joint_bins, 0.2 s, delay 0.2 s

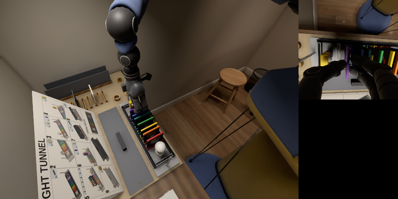R joints 102 57 -120 128 -66 -3 45, 552 -295 127, -4 10 -99, -38 92 10, 6, tips 0 -15 177, 15 14 177, -15 13 178. Torso joints 831. Base. Camera 549 94 663, -9 -62 -78, -99 13 1

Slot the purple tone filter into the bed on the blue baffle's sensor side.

129 128 129 129 127 129 129 28 128 124 128 128 133 128 128 134 128 128 128 128 128
